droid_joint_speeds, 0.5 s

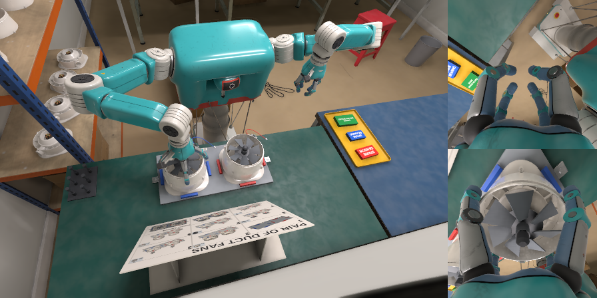R joints 102 70 -75 104 -72 93 60, 467 -252 103, 0 0 -100, -100 4 0, 126, tips 0 -80 120, 80 0 120, 0 78 121, -78 0 120. L joints 104 86 -53 131 -52 102 -18, 303 265 180, 1 -1 -100, -6 -100 1, 31, tips 0 22 123, 22 0 123, 0 -22 123, -22 0 123. Torso joints 266. Base. Camera 846 -262 764, -50 20 -84, 28 96 6

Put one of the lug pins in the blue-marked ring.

[0.17, -0.01, 0.02, -0.13, 0.13, 0.16, -0.04, 0.00, 0.000, -0.009, -0.008, 0.012, 0.000, -0.007, 0.000, 0.015, -0.009, -0.015, 0.000, -0.009, 0.00, 0.00, 0.00, 0.00, 0.00, 0.00, 0.00, 0.76, 0.000, 0.000, 0.000, 0.000, 0.000, 0.000, 0.000, 0.000, 0.000, 0.000, 0.000, 0.000, 0.001, 0.000, 0.000, 0.000]
